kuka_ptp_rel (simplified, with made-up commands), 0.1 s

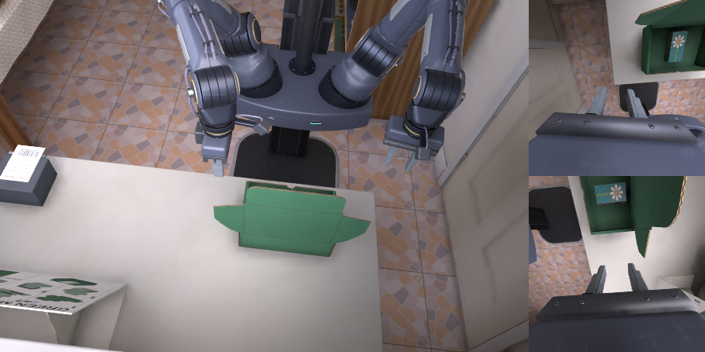R joints 1 35 25 66 -32 89 -66, 539 -170 1032, 0 1 -100, 100 1 0, 40. L joints -23 21 -20 85 -13 77 -2, 473 226 1021, 0 -1 -100, -16 -99 1, 36. Torso joints 449. Base. Camera 1084 -56 1790, -57 -2 -82, -11 99 5

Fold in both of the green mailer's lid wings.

R: PTP_REL {A1 -0.65, A2 3.36, A3 -0.36, A4 -5.57, A5 -0.30, A6 1.44, A7 -1.69}
L: PTP_REL {A1 1.41, A2 2.07, A3 1.84, A4 -3.10, A5 0.34, A6 0.95, A7 -7.45}
L: GRIP(39.9)
